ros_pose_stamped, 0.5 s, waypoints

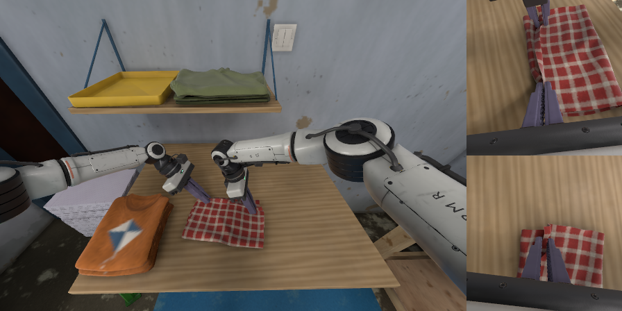R 470 -72 862, -14 -38 -92, -98 15 9, 10. L 511 104 863, -14 -60 -79, -99 16 5, 3. Base. Head 0 40. Camera 155 0 1384, 77 0 -64, 0 -100 0
right_pose: {position: {x: 0.4705, y: -0.0717, z: 0.8618}, orientation: {x: 0.643, y: -0.738, z: 0.098, w: 0.179}}
right_gripper: {position: 0.0105}
left_pose: {position: {x: 0.5107, y: 0.1038, z: 0.8629}, orientation: {x: 0.620, y: -0.714, z: 0.193, w: 0.263}}
left_gripper: {position: 0.0034}
base: {forward: 0.0000, left: 0.0000, turn_left: 0.000}
head: {pan: -0.001, tilt: 0.700}

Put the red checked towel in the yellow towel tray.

right_pose: {position: {x: 0.4723, y: -0.0647, z: 0.8618}, orientation: {x: 0.646, y: -0.738, z: 0.110, w: 0.159}}
right_gripper: {position: 0.0054}
left_pose: {position: {x: 0.5104, y: 0.1040, z: 0.8629}, orientation: {x: 0.620, y: -0.714, z: 0.193, w: 0.263}}
left_gripper: {position: 0.0056}
